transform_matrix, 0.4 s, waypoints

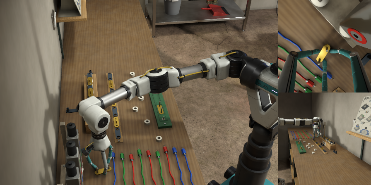R 764 -285 12, 0 0 -100, -27 -96 0, 38, tips 0 -25 200, 22 13 199, -22 13 200. Base. Camera 1253 581 1185, -49 -62 -61, -78 62 0
matrix: 0.963 -0.269 0.000 0.764 -0.269 -0.963 0.005 -0.285 -0.001 -0.005 -1.000 0.012; gripper: 0.038; thumb: 0.000 -0.025 0.200; index: 0.022 0.013 0.199; middle: -0.022 0.013 0.200
base: 0.000 0.000 0.000

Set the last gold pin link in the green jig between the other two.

matrix: 0.963 -0.269 0.000 0.764 -0.269 -0.963 0.005 -0.284 -0.001 -0.005 -1.000 0.010; gripper: 0.028; thumb: 0.000 -0.019 0.200; index: 0.018 0.010 0.199; middle: -0.017 0.010 0.199
